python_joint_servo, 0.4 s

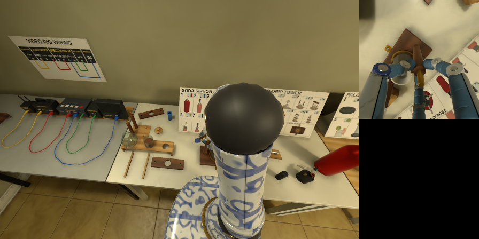R joints -62 17 -61 134 31 38 -31, 384 47 981, 5 6 -100, 99 14 6, 16, tips 0 -16 145, 14 8 145, -14 8 145. Torso joints 582. Base. Camera 16 158 1601, 63 6 -77, 10 -100 0
arm.servo_j([-1.078, 0.302, -1.071, 2.343, 0.536, 0.663, -0.541])
arm.gripper.move(0.016)
arm.move_thumb(0.000, -0.016, 0.145)
arm.move_index(0.014, 0.008, 0.145)
arm.move_middle(-0.014, 0.008, 0.145)
torso.move(0.582)
base.move(0.000, 0.000, 0.000)

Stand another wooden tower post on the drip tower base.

arm.servo_j([-1.003, 0.342, -0.999, 2.359, 0.613, 0.623, -0.615])
arm.gripper.move(0.001)
arm.move_thumb(0.000, -0.002, 0.138)
arm.move_index(-0.003, -0.001, 0.136)
arm.move_middle(0.002, -0.003, 0.135)
